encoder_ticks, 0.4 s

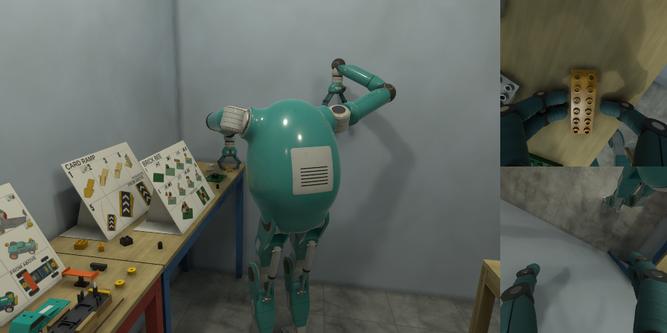R joints -52 108 98 107 -61 113 123, 293 -414 381, 0 1 -100, 0 100 1, 126, tips 0 -75 146, 12 74 147, -12 74 147. L joints 94 24 -94 44 -79 70 -60, 607 88 0, 1 1 -100, -15 -99 -1, 41, tips 0 30 130, 12 -29 131, -12 -29 130. Torso joints 466. Base. Camera -1367 690 568, 91 -34 -26, -35 -94 2
1451,3279,3167,3268,1353,3339,3452,126,0,-75,146,12,74,147,-12,74,147,3121,2317,976,2544,1149,2844,1362,41,0,30,130,12,-29,131,-12,-29,130,466,0,0,2048

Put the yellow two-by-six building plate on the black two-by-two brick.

1451,3279,3167,3268,1353,3339,3452,126,0,-75,146,12,74,147,-12,74,147,3120,2315,977,2541,1149,2844,1360,30,0,24,130,12,-24,131,-12,-24,130,466,0,0,2048
